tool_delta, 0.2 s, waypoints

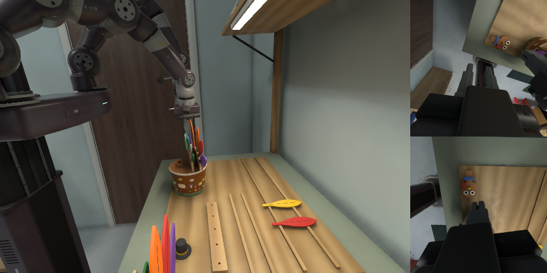R -83 222 783, -4 99 16, 97 -1 25, 3. L -135 143 905, -14 99 -4, 25 -1 -97, 24. Base. Camera 413, -2 30 96, 100 6 0

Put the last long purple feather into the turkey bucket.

R496500501500500500515 L500500500 B500500500
